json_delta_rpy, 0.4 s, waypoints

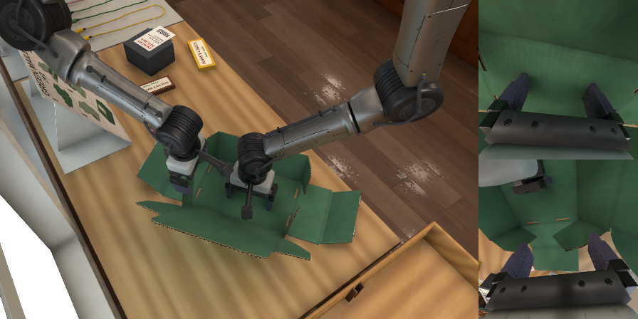R 173 -71 101, -14 -4 -99, 95 28 -14, 94. L 106 57 15, 0 0 -100, 28 -96 0, 93. Base. Camera 551 313 858, -50 -33 -80, -57 82 2

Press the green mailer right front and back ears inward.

{"right": {"position": {"x": -44.5, "y": -14.7, "z": -12.3}, "rotation": {"roll": -0.7, "pitch": 2.0, "yaw": -0.1}}, "left": {"position": {"x": -2.7, "y": 3.0, "z": 0.5}, "rotation": {"roll": 0.0, "pitch": -0.1, "yaw": 0.0}}, "base": {"forward": 0.1, "left": 0.2, "turn_left": 0.0}}
